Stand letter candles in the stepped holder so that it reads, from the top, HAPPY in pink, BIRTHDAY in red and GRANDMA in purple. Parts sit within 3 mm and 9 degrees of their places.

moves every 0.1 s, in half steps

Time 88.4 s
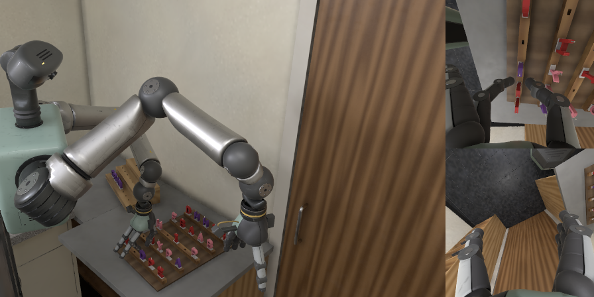C527 R527677447500600500459500591126t500425645i523574647m500574647r477574647e467588490 L441760558496600496572506569017t500518645i523399631m500483646r477397629e418661623

hold
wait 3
L496506501
L494514501
L492520501e500506498
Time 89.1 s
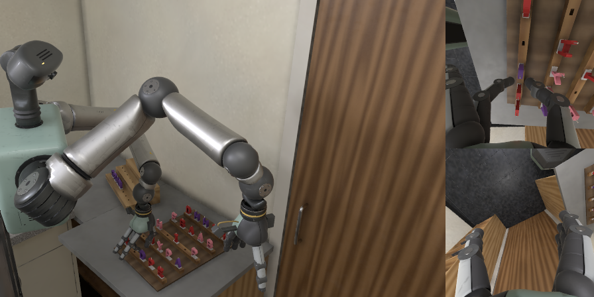C527 R527677447500600500459500591126t500425645i523574647m500574647r477574647e467588490 L441763558496600496572506569017t500518645i523399631m500483646r477397629e417662622

L494522501
L498520500
L498518500
L498514500
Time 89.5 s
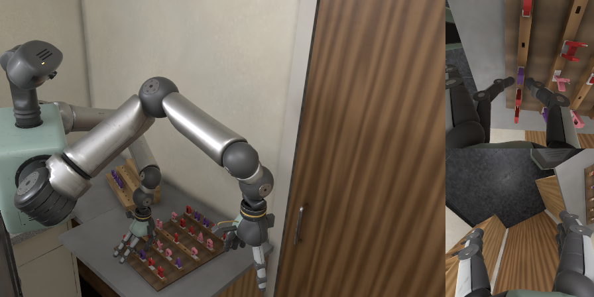C527 R527677447500600500459500591126t500425645i523574647m500574647r477574647e467588490 L441767559496600496572506569017t500518645i523399631m500483646r477397629e417664622

L498510500
hold
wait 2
Lt500496500i500498498m500503500
Lt500494500m500505500
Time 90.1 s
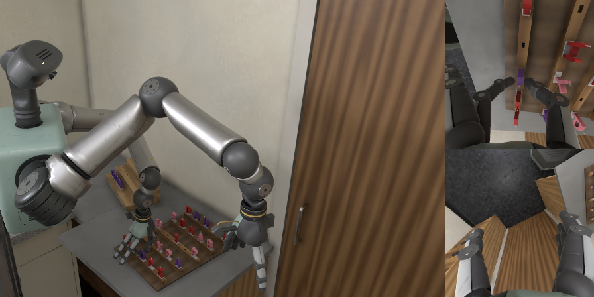C527 R527677447500600500459500591126t500425645i523574647m500574647r477574647e467588490 L441768559496600496572506569015t500517645i523399631m500484646r477397629e417665622

hold
Lt500494500m500505500
Lt500494500m500505500
Lt500498499m500501499
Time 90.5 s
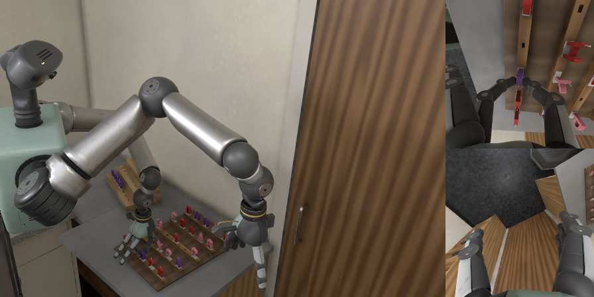C527 R527677447500600500459500591126t500425645i523574647m500574647r477574647e467588490 L441768559496600496572506569007t500512646i523400631m500488647r477397629e417665622

Lt500496498i500499499m500507497r500502502
Lt500493496i500502502m500513494r500506505
Lt500491495i500505504m500515493
Lt500491496i500507505r500506505
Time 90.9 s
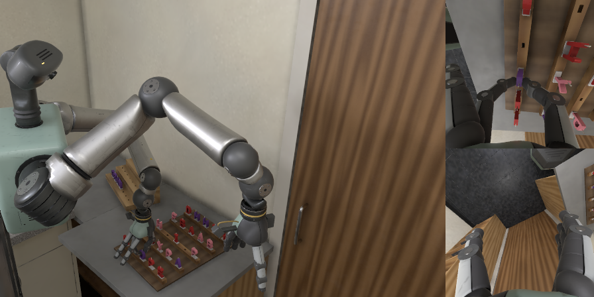C527 R527677447500600500459500591126t500425645i523574647m500574647r477574647e467588490 L441768559496600496572506569005t500511645i523403634m500489646r477402633e417665622

L498492498i500507505m500515494r500506505
L498480498i500507505m500514494r500506505
L496470503i500507504r500507505
L495466509i500507504r500507504
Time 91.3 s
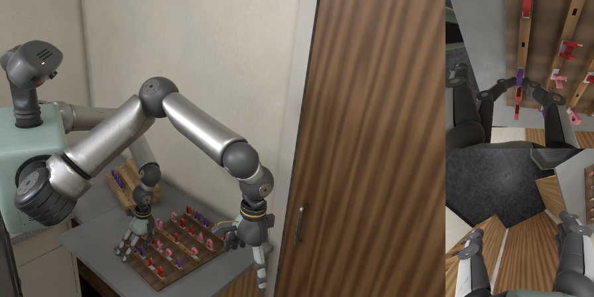C527 R527677447500600500459500591126t500425645i523574647m500574647r477574647e467588490 L440764559496600496572506569005t500511644i523412640m500489646r477409639e417663622

L489470522500502500500
L484480539i500506503r500505503
L477488558500504500500i500506503r500507504
L469490576
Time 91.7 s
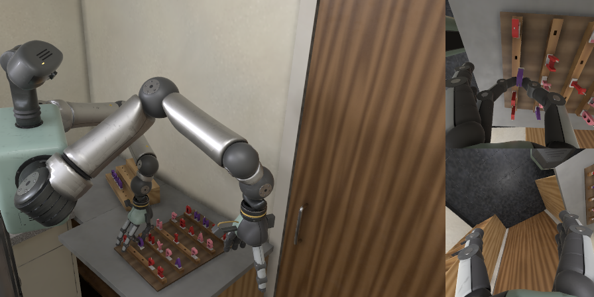C527 R527677447500600500459500591126t500425645i523574647m500574647r477574647e467588490 L437760569496600496574505568005t500511644i523419644m500489646r477416643e410659629

L465492586500504500500i500504502
L462494595500506502500e421472553
L459494601500506502500e414472548
L459494603500506500500e407472543
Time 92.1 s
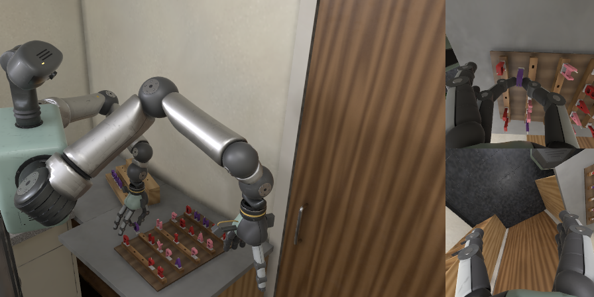C527 R527677447500600500459500591126t500425645i523574647m500574647r477574647e467588490 L429758590496600496576506565005t500511644i523422645m500489646r477419644e392653641

L459494601500506500500
L461494603500506500500
L459496601500506500500
L459496601500506500500
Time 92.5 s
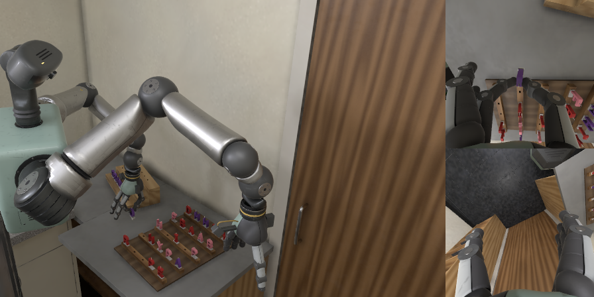C527 R527677448500600500459500591126t500425645i523574647m500574647r477574647e467588490 L420758613496600496579506561005t500511644i523422645m500489646r477419644e371649648

L461496601502506502500
L461496601502506502500
L461494599500506500500
L461494599500504500500
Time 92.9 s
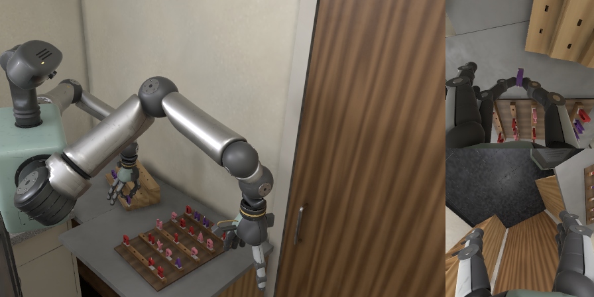C527 R527677448500600500459500591126t500425645i523574647m500574647r477574647e467588490 L412757636495600496582506557005t500511644i523422645m500489646r477419644e355646648

L461496601502504500500
L461498599502506500500e471488498
L462498595500506500500
L467498586500506500500
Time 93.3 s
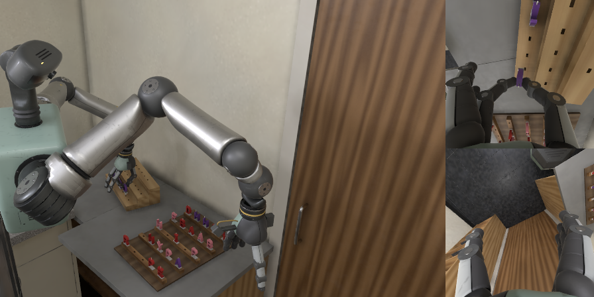C527 R526677448500600500459500591126t500425645i523574647m500574647r477574647e467588490 L404757659496600496584506554005t500511644i523422645m500489646r477419644e347644648

L469502574
L475502563502502500500
L481504545502504500500
L486508530
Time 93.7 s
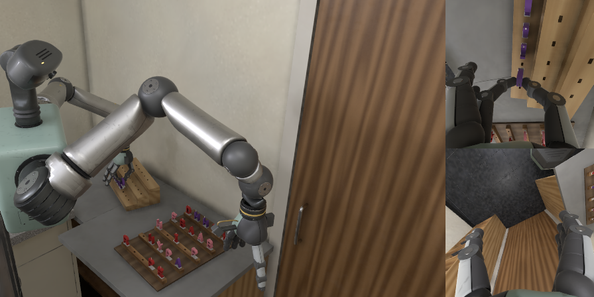C527 R526677448500600500459500591126t500425645i523574647m500574647r477574647e467588490 L399758672495600497586505552005t500511644i523422645m500489646r477419644e346645648

L492508515
L497504505
hold
hold
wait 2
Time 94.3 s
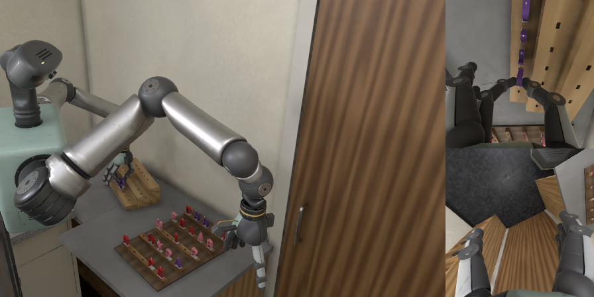C527 R526677448500600500459500591126t500425645i523574647m500574647r477574647e467588490 L399759673496600497586505551005t500511644i523422645m500489646r477419644e347645648

hold
L501496494
hold
hold
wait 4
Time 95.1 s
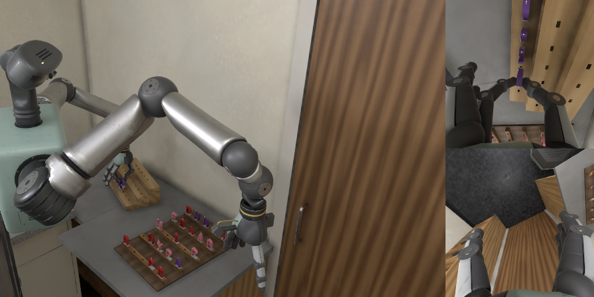C527 R526677448500600500459500591126t500425645i523574647m500574647r477574647e467588490 L399759673496600497586505552005t500511644i523422645m500489646r477419644e347645648

L497500496498500500500
L497504496498500502500
L500508498498500502500
L500508498498500502500
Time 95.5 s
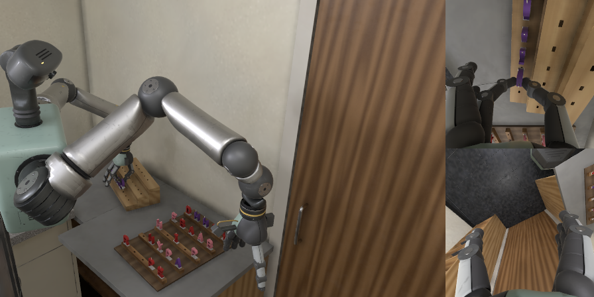C527 R526677448500600500459500591126t500425645i523574647m500574647r477574647e467588490 L399761673494600496585507551005t500511644i523422645m500489646r477419644e349645648

L499508496
L499508496
L498506498
L498504498
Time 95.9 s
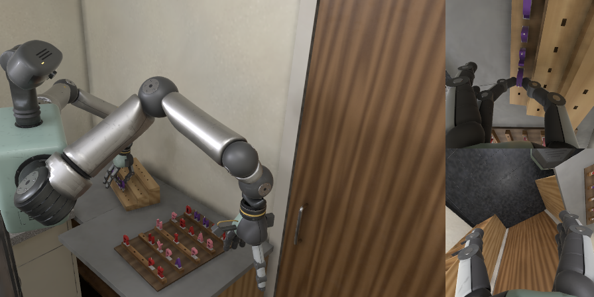C527 R527677448500600500459500591126t500425645i523574647m500574647r477574647e467588490 L399763673494600495585508551005t500511644i523422645m500489646r477419644e350646648

L499504496
L499504496
L500502498
L500504498
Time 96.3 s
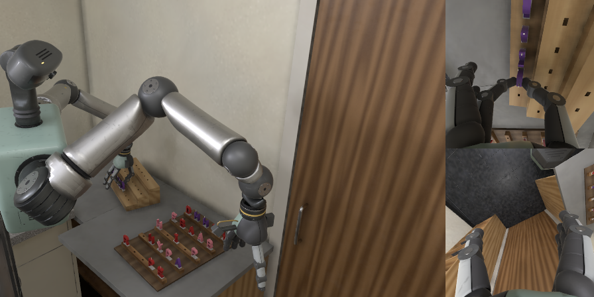C527 R527677448500600500459500591126t500425645i523574647m500574647r477574647e467588490 L399764673494600495585508551005t500511644i523422645m500489646r477419644e351647648

L499506496
L497508496
L498508498
L500506498
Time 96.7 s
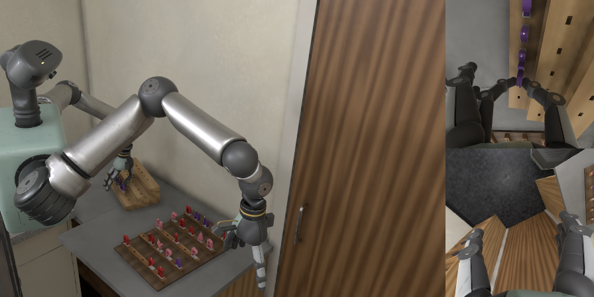C527 R526677448500600500459500591126t500425645i523574647m500574647r477574647e467588490 L399767673494600495586508551005t500511644i523422645m500489646r477419644e352648648

L500504498
hold
L497500496
hold
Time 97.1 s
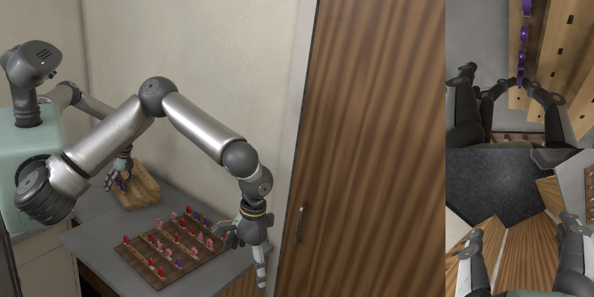C527 R527677448500600500459500591126t500425645i523574647m500574647r477574647e467588490 L399767673494600495585508551005t500511644i523422645m500489646r477419644e353648648

hold
hold
Lt500496498m500508497r500501500
Lt500499500m500501500r500499500
Lt500501500m500499500r500499500
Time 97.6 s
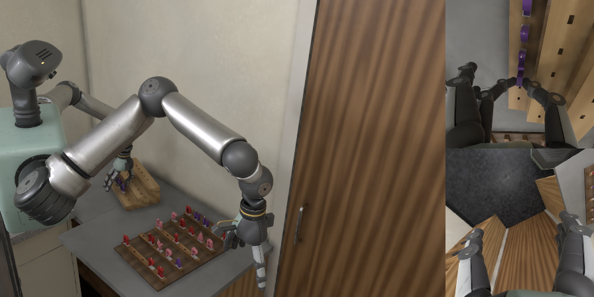C527 R527677448500600500459500591126t500425645i523574647m500574647r477574647e467588490 L399767673494600495585508551006t500512645i523422645m500489646r477420644e352648648

hold
L500498498t500501500m500499500r500501500
Lt500501500
Lt500504500m500496500
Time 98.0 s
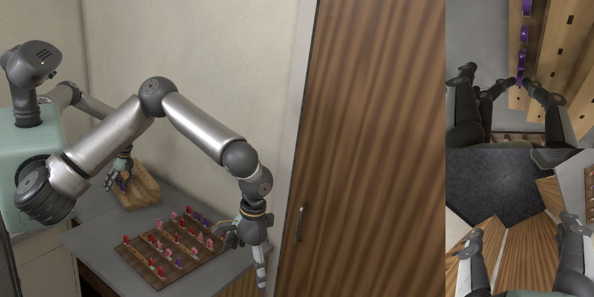C527 R526677448500600500459500591126t500425645i523574647m500574647r477574647e467588490 L399767673494600495585508551009t500513645i523422645m500487647r477419644e353648648

Lm500496499
Lt500504500i500497499m500497500r500497499
Lt500503500i500487493m500499500r500488493
L499488496i500486492r500486492
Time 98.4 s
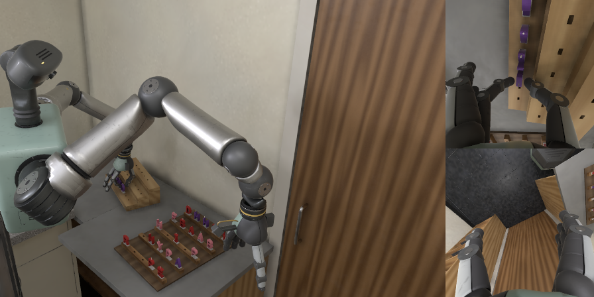C527 R527677448500600500459500591126t500425645i523574647m500574647r477574647e467588490 L399767673494600495585508551016t500517645i523418644m500483646r477416642e353648648

L499474496i500487492r500485489
L509462493t500501500i500489492r500490492
L526456484500498500500i500490492r500492493
L548460472500496500500i500492493
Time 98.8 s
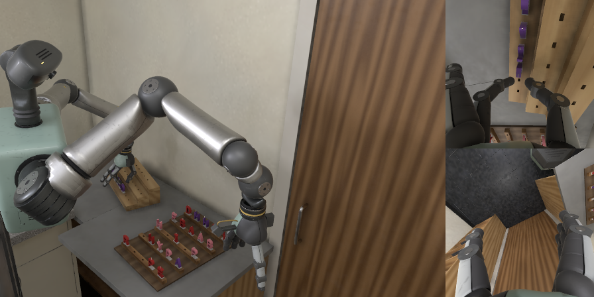C527 R526677448500600500459500591126t500425645i523574647m500574647r477574647e467588490 L402761671494600496585507552017t500518645i523403634m500483646r477401632e351646648

L569466461500496500500r500496497
L580476455500494502500e561494501
L588484452502494500500e573494501
L587492450502494500500
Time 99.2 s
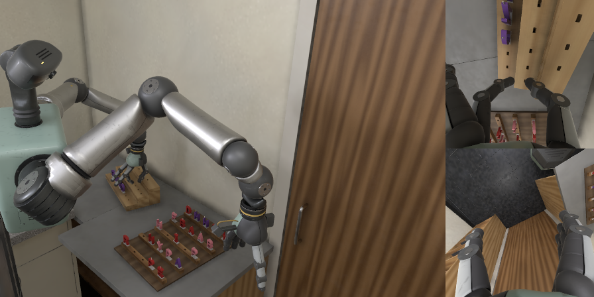C527 R527677448500600500459500591126t500425645i523574647m500574647r477574647e467588490 L419755662494600496583507555017t500518645i523398629m500483646r477397629e362645649

L587496448500494500500
L589500448500492500500
L589502450500492498500
L589502450500494498500
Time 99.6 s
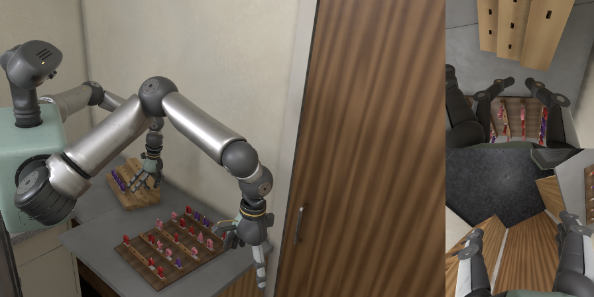C527 R527677448500600500459500591126t500425645i523574647m500574647r477574647e467588490 L439756652495600495580507560017t500518645i523398629m500483646r477397629e379647646

L587502450502494500500
L589502448502494500500
L587502450502494498500
L587502450502494498500
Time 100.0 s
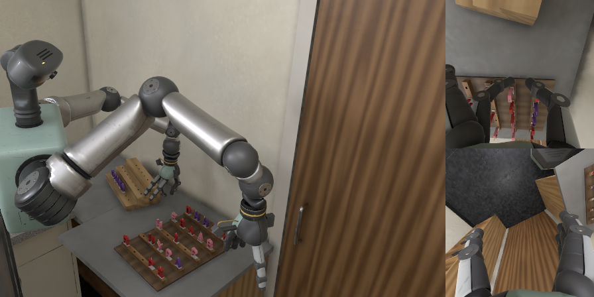C527 R527677448500600500459500591126t500425645i523574647m500574647r477574647e467588490 L458756641495600496577507564017t500518645i523398629m500483646r477397629e397650640

L585504450500492500500
L580506455500492500500
L574506458
L563506462502496498500
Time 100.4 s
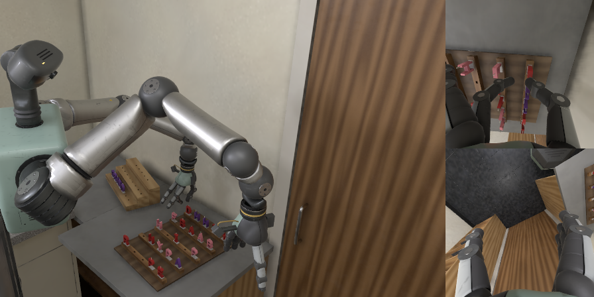C527 R527677447500600500459500591126t500425645i523574647m500574647r477574647e466588490 L477758631495600495574507567017t500518645i523398629m500483646r477397629e414653628

L550508470502496498500
L535510478
L524510484500498500500
L513508490
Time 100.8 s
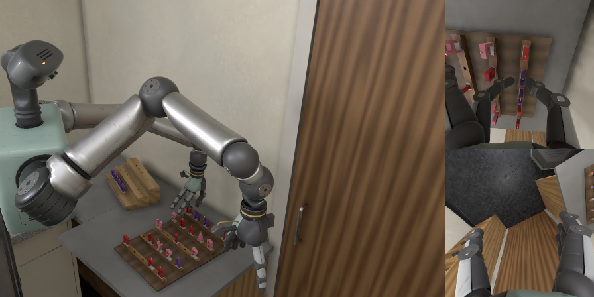C527 R527677447500600500459500591126t500425645i523574647m500574647r477574647e466588490 L486760626495600496572506569017t500518645i523398629m500483646r477397629e423656618

hold
hold
hold
hold
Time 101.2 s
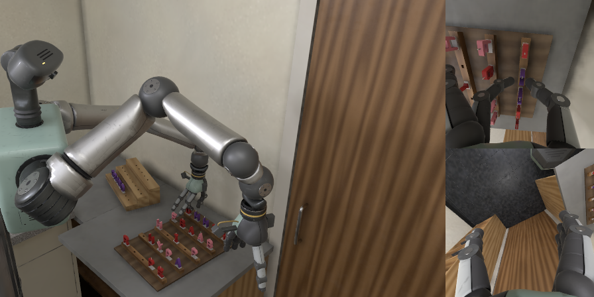C527 R527677447500600500459500591126t500425645i523574647m500574647r477574647e466588490 L487761626495600496572506569017t500518645i523398629m500483646r477397629e424657617

hold
L494500501
hold
hold
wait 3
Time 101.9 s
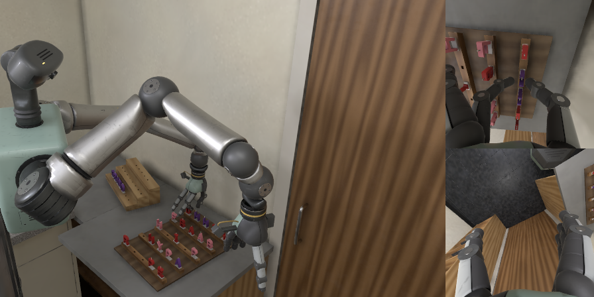C527 R527677447500600500459500591126t500425645i523574647m500574647r477574647e466588490 L487761626495600496572506569017t500518645i523398629m500483646r477397629e424657617

hold
L500504498
L502510498
L502516498
